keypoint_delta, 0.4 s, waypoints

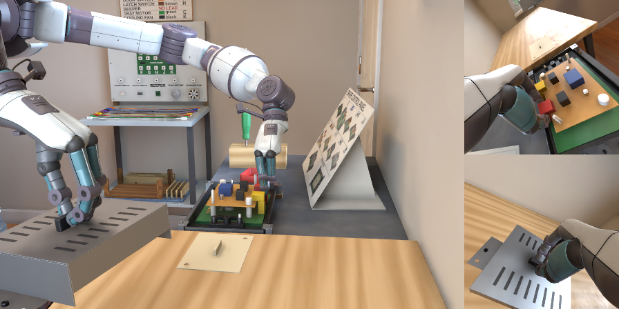R -223 245 670, 6 100 -2, 87 -7 -49, 4, tips 21 48 153, 33 71 154, 9 72 153. L 77 417 1283, -1 100 -2, 11 2 99, 9, tips 22 -38 153, 23 -80 154, 9 -56 79. Base. Camera 448, -1 25 97, 100 2 0

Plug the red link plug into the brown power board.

R500499500503500498495501503t504529488i498484493m499488494 L500498501501501502500501493t500501500i500500499m500500500 B500500500
